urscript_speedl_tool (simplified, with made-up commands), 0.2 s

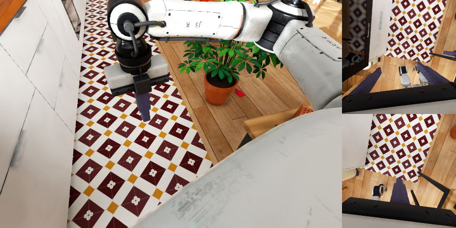R -72 369 301, 0 100 0, 92 0 40, 0. L -340 172 137, 0 100 0, 83 0 56, 128. Base. Head -34 50. Camera 1271, 0 77 64, 100 0 0

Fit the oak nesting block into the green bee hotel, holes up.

right: speedl(in_tool([-0.002, 0.000, -0.001, 0.00, 0.00, 0.00]), a=5)
right: rq_move(255)
left: speedl(in_tool([0.000, 0.000, 0.000, 0.00, 0.00, 0.00]), a=5)
left: rq_move(0)
set_base([0.041, 0.000, -0.07])
set_head([0.00, 0.00])
